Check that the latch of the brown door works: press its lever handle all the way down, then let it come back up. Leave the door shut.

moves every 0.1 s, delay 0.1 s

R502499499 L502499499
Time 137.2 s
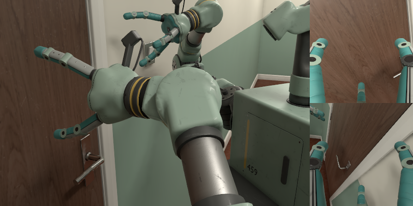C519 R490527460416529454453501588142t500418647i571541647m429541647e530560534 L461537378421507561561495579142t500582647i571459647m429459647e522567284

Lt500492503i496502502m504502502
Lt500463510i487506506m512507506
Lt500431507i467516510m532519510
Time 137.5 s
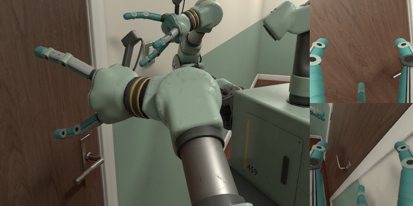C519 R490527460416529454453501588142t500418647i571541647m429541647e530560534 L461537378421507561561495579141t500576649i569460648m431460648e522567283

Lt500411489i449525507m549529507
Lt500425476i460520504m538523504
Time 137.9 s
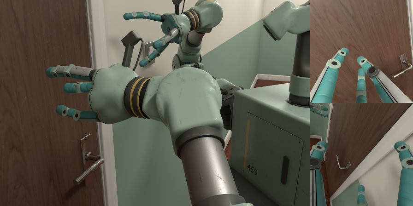C519 R490527460416529454453501588142t500418647i571541647m429541647e530560534 L461537378421507561561495579037t500479640i523482657m475486657e523567283

Lt500495496i492504498m507504498
Lt500503501i489508490m512506490
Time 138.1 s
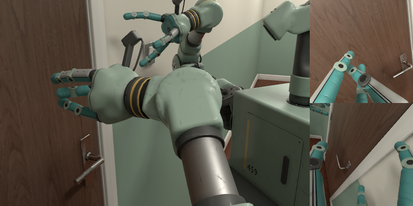C519 R490527460416529454453501588142t500418647i571541647m429541647e530560534 L461537378421507561561495579035t500471634i519485657m479489657e523567283

Lt500515509i494507473m508504473
Lt500525512i501504459m501500459
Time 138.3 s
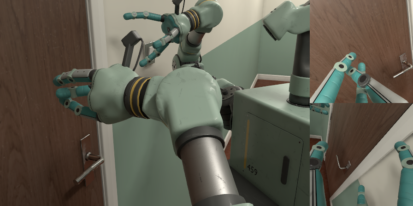C519 R490527460416529454453501588142t500418647i571541647m429541647e530560534 L461537378421507561561495579019t500472634i509491650m489494650e523567283

Lt500522510i510497464m493495467
Lt500518509
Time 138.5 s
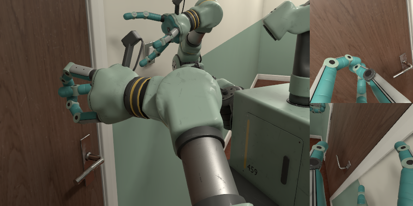C519 R490527460416529454453501588142t500418647i571541647m429541647e530560534 L461537378421507561561495579016t500480637i513495626m487495626e523567283

Li502497492m499497489
Lt500506502i502499497m498499495
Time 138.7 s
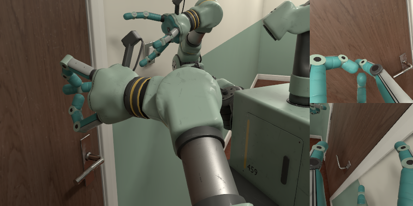C519 R490527460416529454453501588142t500418647i571541647m429541647e530560534 L461537378421507561561495579010t500495645i516491610m485491613e523567283

hold
L502502502498501500500
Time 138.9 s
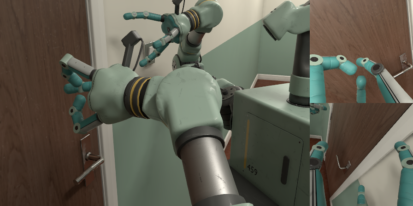C519 R490527460416529454453501588142t500418647i571541647m429541647e530560534 L461537378421507561561495579010t500498646i516491610m484491609e523567283

L502507507494502498500
L502514513488503497500
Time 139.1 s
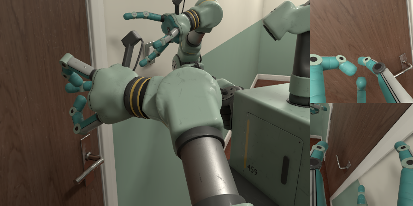C519 R490527460416529454453501588142t500418647i571541647m429541647e530560534 L461537378421508561561496579009t500500647i517491608m484491609e522567284

L502521519482504495500
L503526522478505494500
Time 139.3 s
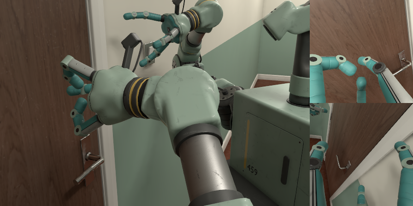C519 R490527460416529454453501588142t500418647i571541647m429541647e530560534 L461540381423514562562501578009t500500647i517491608m484491609e522563285

L503528523477506494500
L502529523477506494500
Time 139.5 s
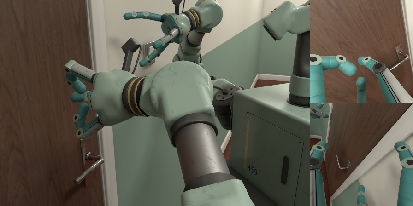C519 R490527460416529454453501588142t500418647i571541647m429541647e530560534 L461545385425524561565509576009t500500647i517491608m484491609e521558287

L502529523477506494500
L501529523477506493500
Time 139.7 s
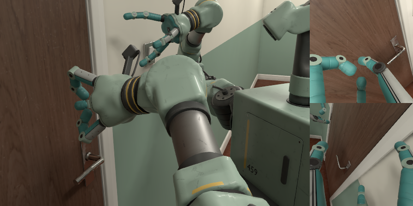C519 R490527460416529454453501588142t500418647i571541647m429541647e530560534 L462550389428535560568517572009t500500647i517491608m484491609e519554291

L501530523477506493500
L500530523477506493500
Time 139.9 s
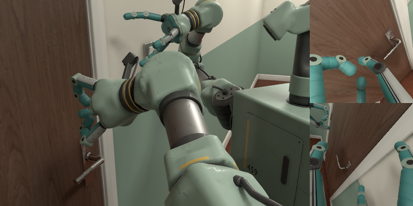C519 R490527460416529454453501588142t500418647i571541647m429541647e530560534 L462556393432545557571523566009t500500647i517491608m484491609e517549295

L499530523477505494500
L498530522477505494500
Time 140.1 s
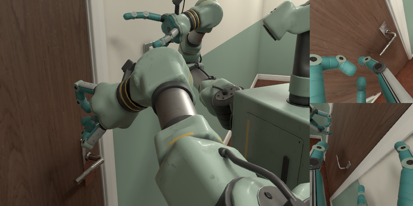C519 R490527460416529454453501588142t500418647i571541647m429541647e530560534 L461562397435555553574529560009t500500647i517491608m484491609e515544301

L497531521477505494500
L496530519477506494500
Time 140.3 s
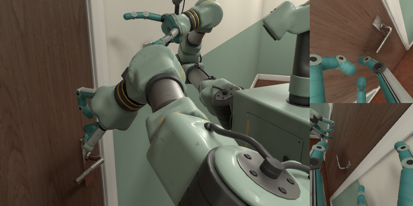C519 R490527460416529454453501588142t500418647i571541647m429541647e530560534 L461567400439564546577535554009t500500647i517491608m484491609e513540307

L495528517479505494500
L494524513482504495500
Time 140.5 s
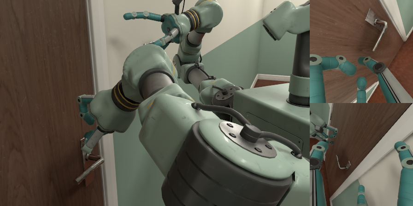C519 R490527460416529454453501588142t500418647i571541647m429541647e530560534 L460573403443572539580539546009t500500647i517491608m484491609e512537314

L494519509486503496500
L496512505491503498500
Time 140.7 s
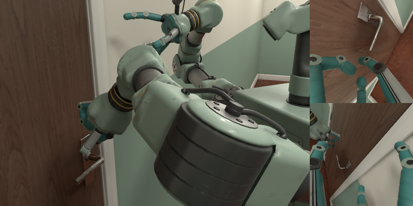C519 R490528460416529454453501588142t500418647i571541647m429541647e530560534 L459577406445577533582541540009t500500647i517491608m484491609e510536320

hold
hold
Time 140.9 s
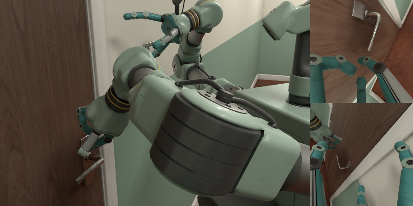C519 R490528461416529454453501588142t500418647i571541647m429541647e530560534 L458580407447579529583542536009t500500647i517491608m484491609e510535322

hold
hold
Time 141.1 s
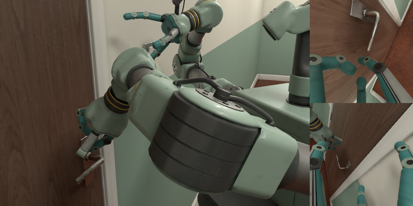C519 R490527460416529454453501588142t500418647i571541647m429541647e530560534 L458580406447580529583542536009t500500647i517491608m484491609e510535322

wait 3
L502498499
L503498499
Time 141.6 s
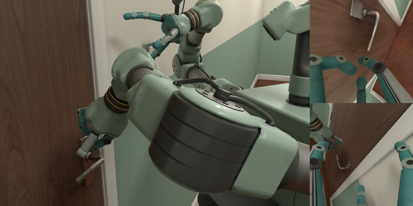C519 R490527460416529454453501588142t500418647i571541647m429541647e530560534 L458580407447580529583542536009t500500647i517491608m484491609e510535322

hold
hold
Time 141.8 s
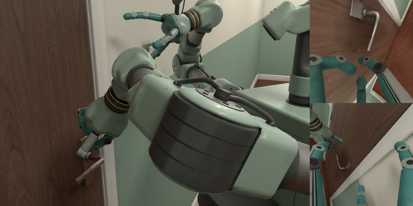C519 R490527460416529454453501588142t500418647i571541647m429541647e530560534 L458580407447580529583542536009t500500647i517491608m484491609e510535322

hold
L497502503500499501500
L492507507499498502500
